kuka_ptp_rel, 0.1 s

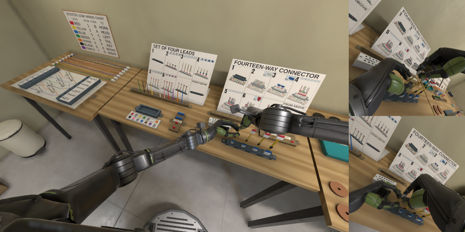R joints 93 59 -111 122 37 -69 99, 491 -245 953, 12 6 -99, 95 -31 9, 0, tips 16 38 125, 17 56 126, 7 44 65, -10 42 58, -22 41 52. L joints 39 -1 -67 58 -11 13 134, 493 -237 903, -17 -98 -6, -98 17 0, 14, tips 15 -33 124, 24 -61 126, 7 -62 126, -10 -40 66, -22 -39 59. Torso joints 460. Base. Head 6 49. Camera 101 6 1426, 65 7 -75, 10 -99 0

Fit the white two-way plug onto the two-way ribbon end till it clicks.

R: GRIP(0.4)
L: GRIP(13.6)
